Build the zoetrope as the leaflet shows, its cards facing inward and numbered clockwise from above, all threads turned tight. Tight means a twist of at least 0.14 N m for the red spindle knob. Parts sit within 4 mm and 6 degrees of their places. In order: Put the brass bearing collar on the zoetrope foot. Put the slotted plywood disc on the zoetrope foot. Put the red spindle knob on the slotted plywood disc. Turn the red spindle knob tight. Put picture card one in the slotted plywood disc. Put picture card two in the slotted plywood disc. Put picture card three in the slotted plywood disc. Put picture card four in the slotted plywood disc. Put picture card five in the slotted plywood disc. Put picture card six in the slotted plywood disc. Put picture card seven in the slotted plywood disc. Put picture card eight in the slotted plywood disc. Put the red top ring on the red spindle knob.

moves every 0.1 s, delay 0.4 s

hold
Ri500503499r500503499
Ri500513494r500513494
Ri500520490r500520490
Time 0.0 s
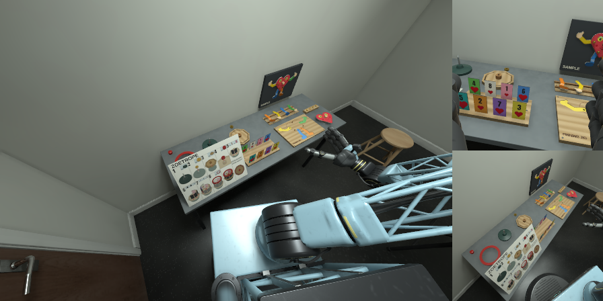C554 R619654375439506579579495561152t500408676i530590678m500590678r470590678e638546276

Ri500528482r500528482
Ri500522485r500522485
Ri500515489r500515489
Ri500508494r500508494
hold
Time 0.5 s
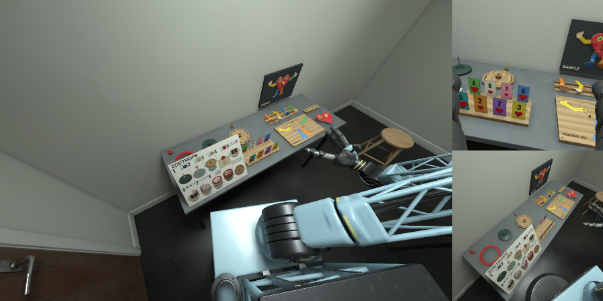C554 R619654375439506579579495561152t500408676i530605672m500590678r470605672e638546276

hold
R495502504t500504500m500497500
R487506511500499500500t500507500m500493500
R478511521498496499500t500510500m500490500
R470514528497493498500t500511500m500489500
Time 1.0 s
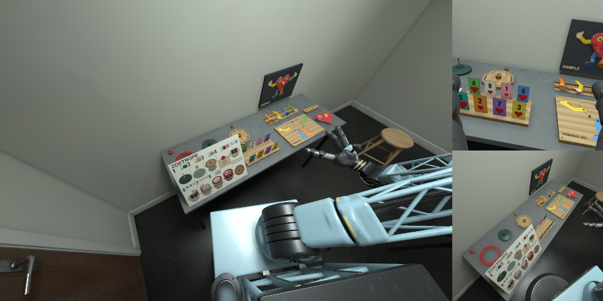C554 R619654375439506579579495561152t500407676i530624658m500590678r470624658e638546276

R465516533495488495500t500510499m500490499
R463517536494482493500t500508499m500490499
R464516536492478491500t500506499m500490499
R467515534492476489500t500506500m500489500
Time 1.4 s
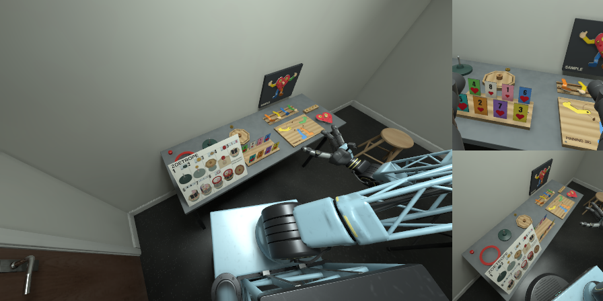C554 R615657379438507578578495563146t500414676i530625657m500583679r470625657e638547280

R470512531493476488500t500507500m500489500
R471511529494475488500t500508500m500488500
R471512529495475488500t500508500m500488500
R471512529497475487500t500509500m500488500
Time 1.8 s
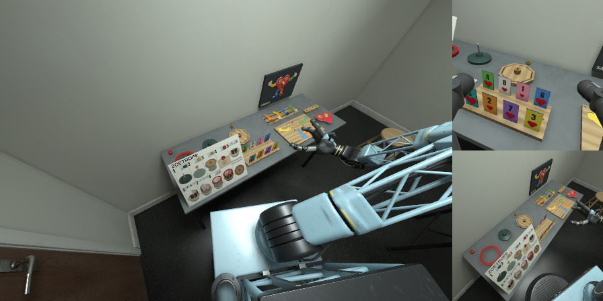C554 R602663391425516564564495577124t500424676i530625657m500571678r470625657e636550298

R471511529498475486500t500509500m500488498
R470511529499475486500t500509500m500488492
R469512529500475486500t500509500m500489488
R469513528501475487500t500509500m500489485
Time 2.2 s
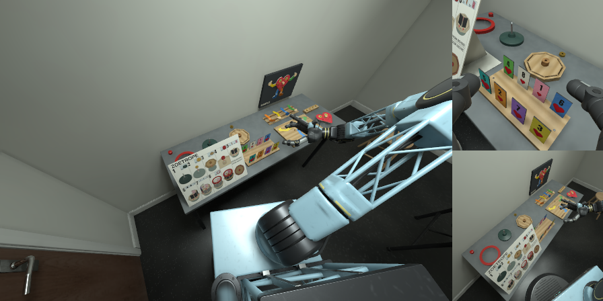C554 R589669403411534531532495595104t500431676i530625657m500558678r470625657e628552320

R469512528503475487500t500509500m500496493
R469512528504475487500t500510497m500496494
R468511528505475487500t500511491m500498497
R468512527506475488500t500512487
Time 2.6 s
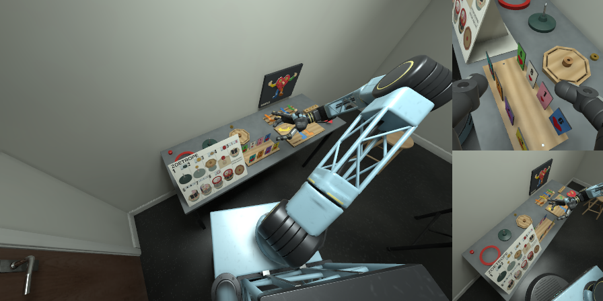C554 R575675415416553494490495599076t500441676i530625657m500540671r470625657e615556340

R468512527508475489500t500511484m500499499
R468513526508476489500t500504492
R468512526509475490500t500501495
R469513525510475491500t500500498
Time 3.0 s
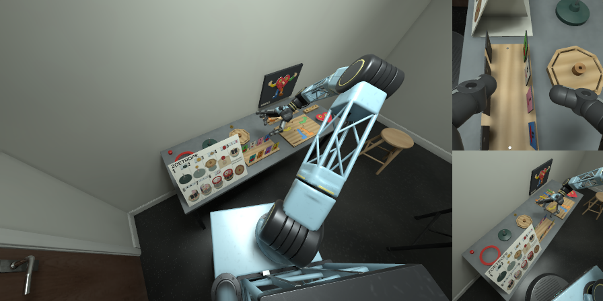C554 R563681426433568469455495589057t500453673i530625657m500534661r470625657e599562357

R470513525511475492500t500502498
R470512524512475493500t500500503i500499501m500497499r500499501
R469513524513475494500t500504502i500496503m500490497r500496503
R470513523513475495500t500502500i500499500m500500501r500499500
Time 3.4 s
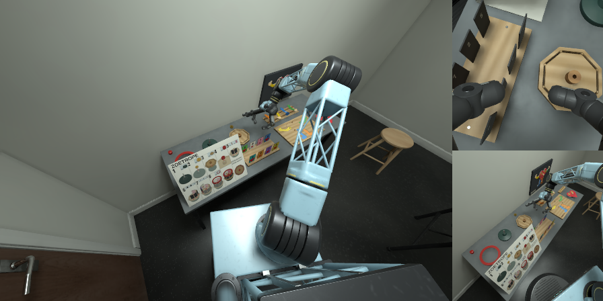C554 R551686437457580458426496567047t500463659i530625657m500533660r470625657e582568369

R471513523513475497500t500504497i500499501m500496499r500499501
R471513523513475498500t500500499i500503498m500505502r500503498
R471513523514475499500m500504501
R470513524514475500500t500499500
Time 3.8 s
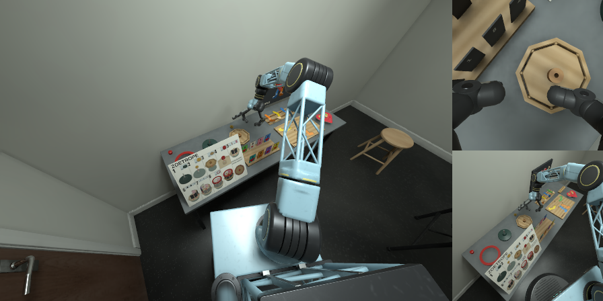C554 R539692448481590461406495535043t500464660i530624658m500530659r470624658e566572376

R469514525514475502500t500499500
R468517527513475503500i500501499r500501499
R467519528512476503500
R466522529511479504500
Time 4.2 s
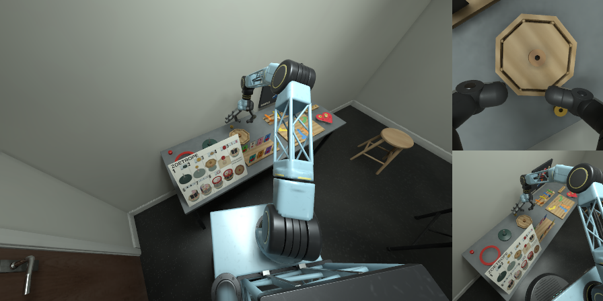C554 R527698458496596473400496499041t500466658i530625657m500530660r470625657e555574379

R473525523509484504500
R484526514506491503500
R493519506
R498509501501499501500
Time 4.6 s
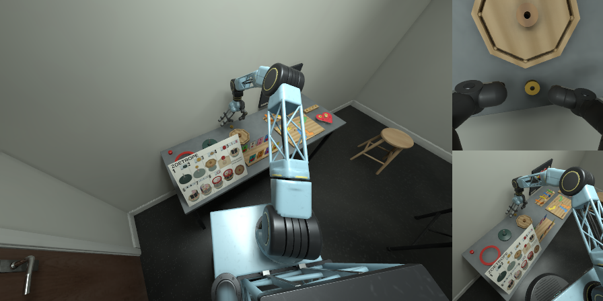C554 R516703468500599488406496467044t500466658i530624658m500532660r470624658e548579382

hold
R501500499
hold
R502507500
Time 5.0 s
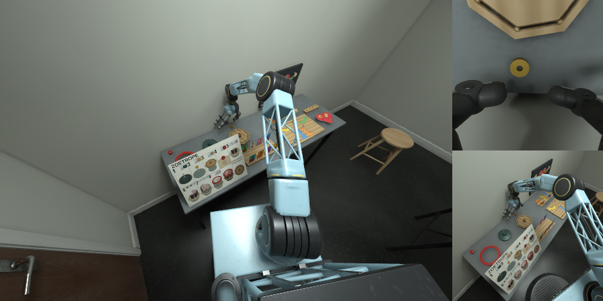C554 R506714476497600498414496449044t500465658i530623658m500532660r470623658e545587385

R504516501
R505523501
R505524501
R504519501
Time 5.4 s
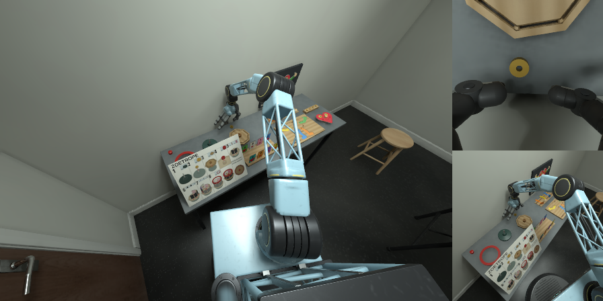C554 R506714476497600498414496449044t500465658i530623658m500532660r470623658e545587385

R503515501
R501511501
R500510499
R500508499
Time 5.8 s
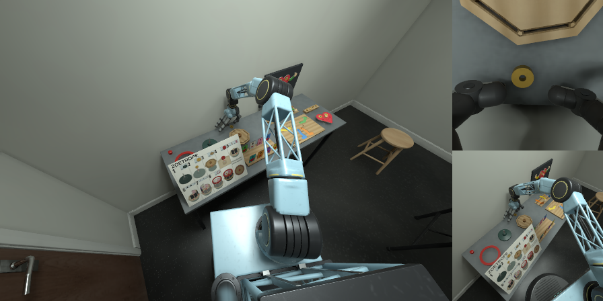C554 R507722477497600498414496449044t500465658i530623658m500532660r470623658e546593386

hold
hold
hold
hold
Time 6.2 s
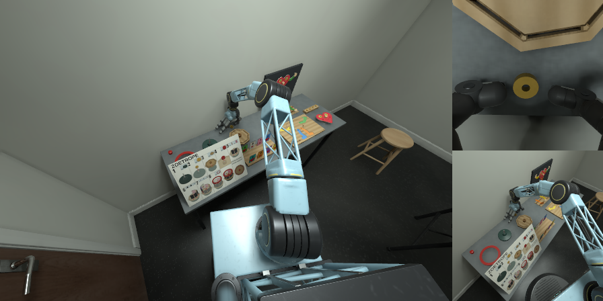C554 R508728477497600498414496449044t500465658i530623658m500532660r470623658e545597388

R500500500t500504500m500498500
Rt500507500m500495500
Rt500506500m500495500
Rt500505500m500495500
Rt500503500m500495500
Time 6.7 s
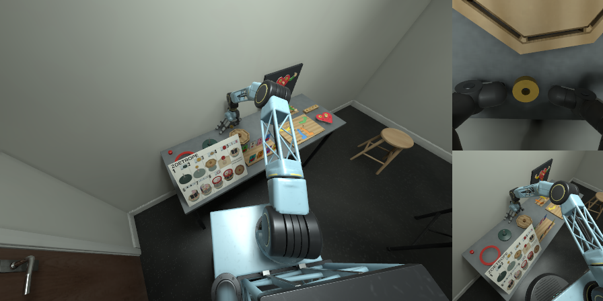C554 R508729477497600498414496449044t500465658i530623658m500532660r470623658e545597388

Rm500495500
Rt500502500m500495500
Rt500503500m500495500
Rt500504500m500495500
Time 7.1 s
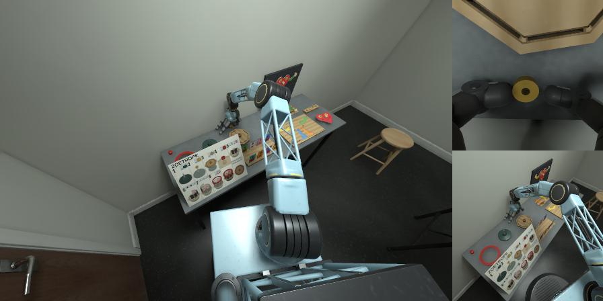C554 R508729477497600498414496449032t500472658i530623658m500527660r470623658e545597388

Rm500495500
Rt500499499m500499500
Rt500501498i500500499m500497498r500500499
Rt500502498i500497503m500495497r500497503
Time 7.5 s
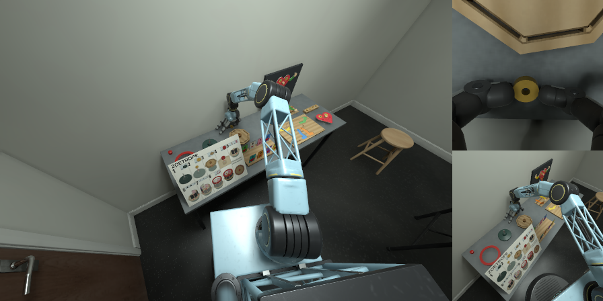C554 R508729477497600498414496449024t500474658i530623658m500521660r470623658e545597388

Ri500494505r500494505
Rt500503499i500495504r500495504
R500500500i500495504m500496499r500495504
R500499500i500495504r500495504
R500498500
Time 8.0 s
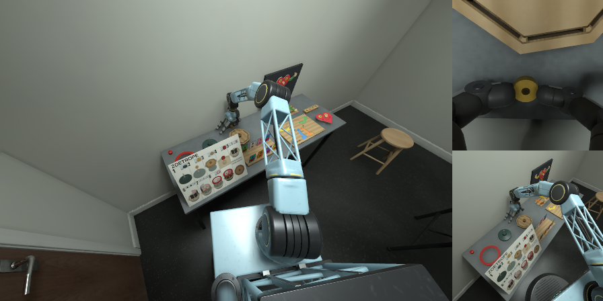C554 R508729477497600498414496449021t500475657i530621661m500519659r470621661e545597388

Rt500504499m500495498
R500498500
R500497500i500497502m500494498r500497502
R500494500
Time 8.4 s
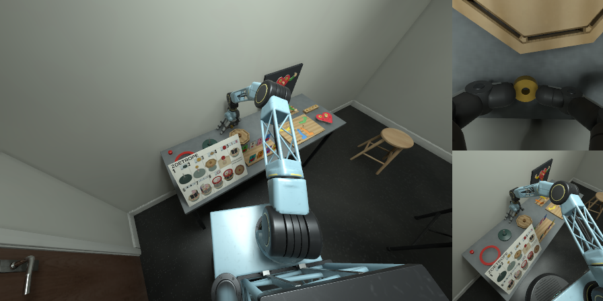C554 R508728477497600498414496449020t500475658i530615665m500519660r470615665e545597388

R500492500t500504498i500497502r500497502
R500489499i500497502m500494497r500497502
R499487498
R494480493500498501500i500497502r500497502
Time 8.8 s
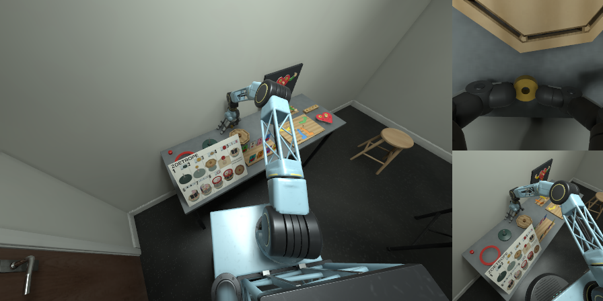C554 R508728477497600498414496449020t500475658i530612668m500519660r470612668e545596387

R488474487500494501500
R481470479500488500500
R476470474500483500500
R474472472499480500500
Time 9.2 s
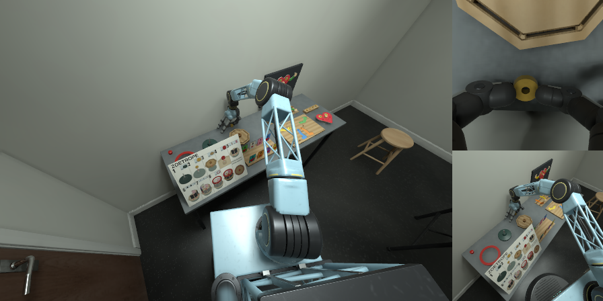C554 R508724477497600498414496449020t500475658i530608670m500518660r470608670e546593387

R474475471499480500500
R473477470499480500500
R472479468500480500500
R473482467500480500500
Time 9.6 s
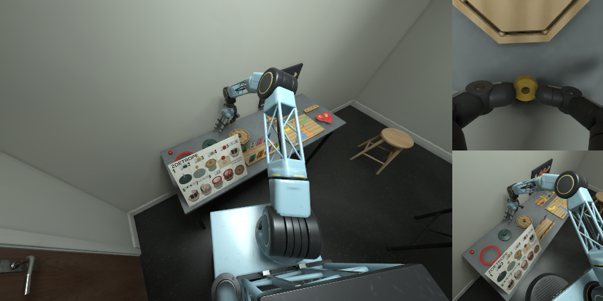C554 R501712469496600498423496436020t500475658i530606671m500518660r470606671e546581383

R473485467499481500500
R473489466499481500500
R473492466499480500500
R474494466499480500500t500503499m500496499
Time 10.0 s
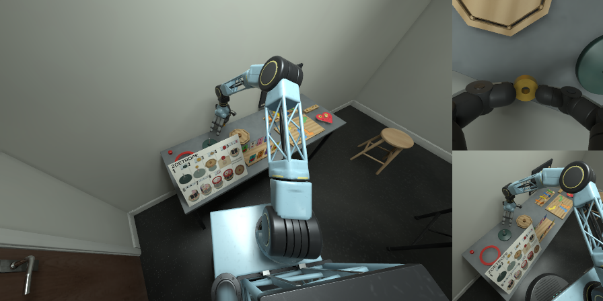C554 R490703456497600497445496417020t500475658i530606671m500518660r470606671e544570378

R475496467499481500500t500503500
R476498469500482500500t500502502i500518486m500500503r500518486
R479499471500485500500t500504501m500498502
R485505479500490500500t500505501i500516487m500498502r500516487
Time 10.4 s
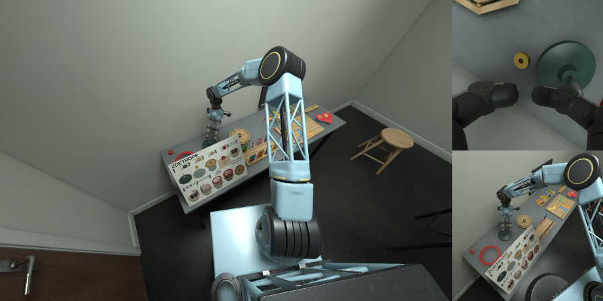C554 R479698442498600497471496404012t500478657i530606671m500513658r470606671e542562373

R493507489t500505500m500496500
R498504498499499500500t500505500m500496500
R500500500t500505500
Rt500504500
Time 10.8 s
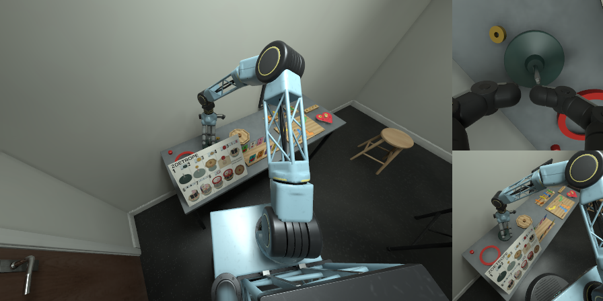C554 R469696429499600497496497400008t500481658i530618663m500512660r470618663e539558371

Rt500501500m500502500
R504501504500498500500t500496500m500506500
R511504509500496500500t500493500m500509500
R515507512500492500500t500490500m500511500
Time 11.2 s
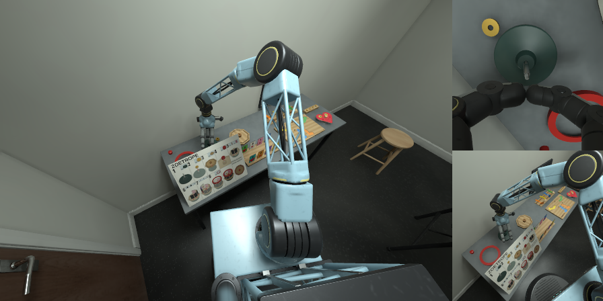C554 R467698427500600496500496400000t500486658i530625657m500508660r470625657e537559371

R514508512500489500500t500488500m500512500
R512510512500486500500t500487501m500512500
R511514512500483500500t500487501m500512500
R510518513500482500500t500489501m500509500
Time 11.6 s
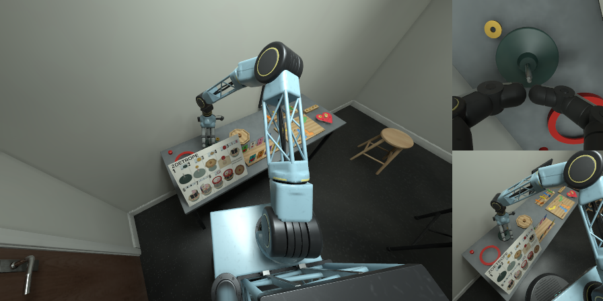C554 R469699428500600496503496400005t500485658i530625657m500513660r470625657e539560372

R509519513500482500500t500493501
R508520512501483500500t500496500
R508520511501482500500t500499499
R507519510500483499500
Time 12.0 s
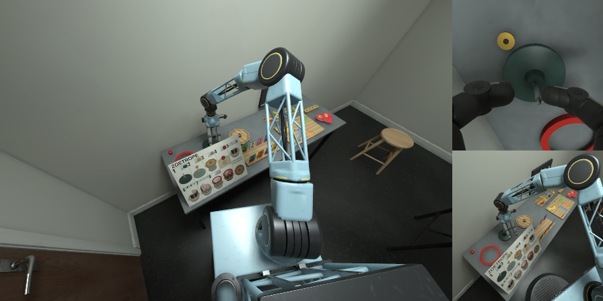C554 R474703433500600496522496403032t500472659i530625657m500527660r470625657e543565375

R506519509500485499500
R505520507501489500500
R504522505501493500500
R503517503
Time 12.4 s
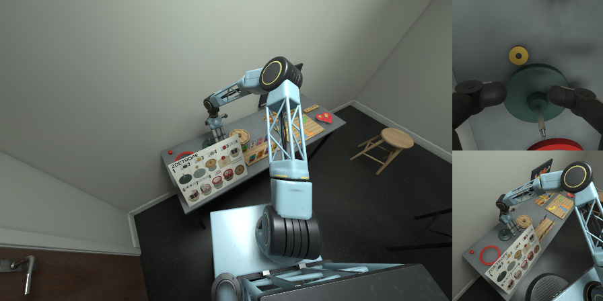C554 R477711439501600496547496412044t500465658i530625657m500532660r470625657e546574379

R501509501
R500501500
hold
hold
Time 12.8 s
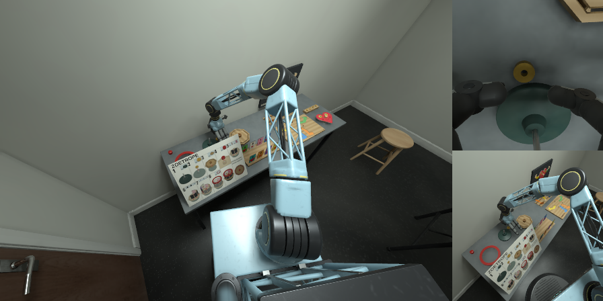C554 R479719442502600497560496420043t500465658i530625657m500532660r470625657e547581383

R499504500
R499510501500500501500
R500514501
R501514501
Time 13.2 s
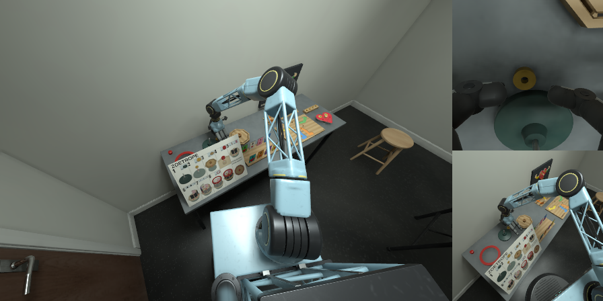C554 R480722442503600497562496421043t500465658i530625657m500532660r470625657e546583383

R500508500
hold
hold
Rt500502500
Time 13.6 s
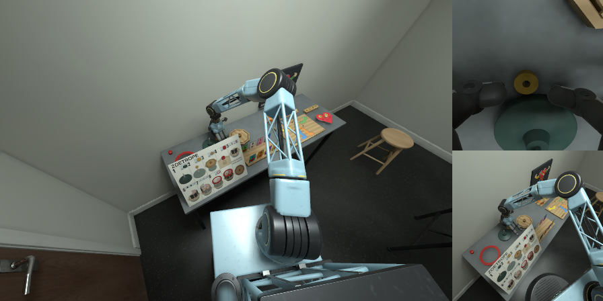C554 R480726442502600497562496421043t500465658i530625657m500532660r470625657e546585384

Rt500505500m500496500
Rt500506500m500495500
Rt500505500m500495500
Rt500504500m500495500
Rt500503500m500495500
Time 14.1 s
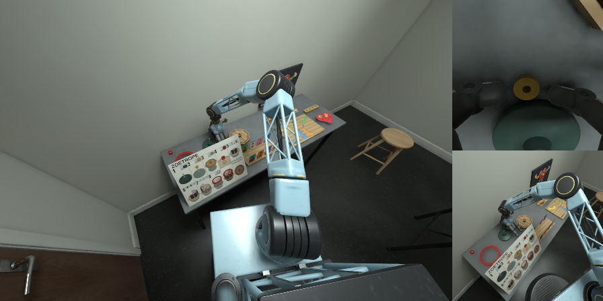C554 R480728443502600497562496421043t500466658i530625657m500532660r470625657e546587385

Rm500495500
Rt500503500m500495500
Rt500503500m500495500
Rt500504500m500495500
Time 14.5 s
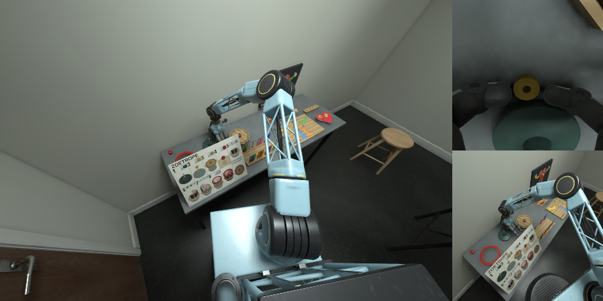C554 R480728442502600497562496421032t500471658i530625657m500527660r470625657e546586385

Rt500504500m500495500
Rt500499500m500499500
R500501500t500501499i500498502m500496498r500498502
Rt500503497i500493506m500494496r500493506
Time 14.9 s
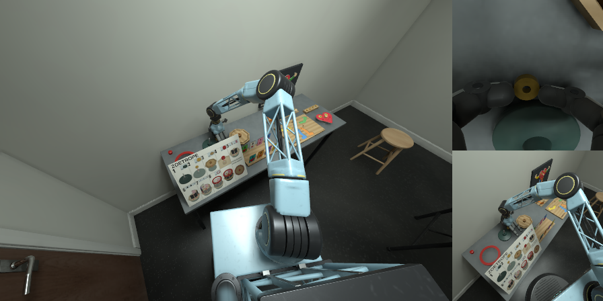C554 R480728442502600497562496421024t500474658i530625657m500521660r470625657e546586385

hold
Rt500505498i500492506m500493497r500492506
Ri500492506r500492506
Ri500492506r500492506
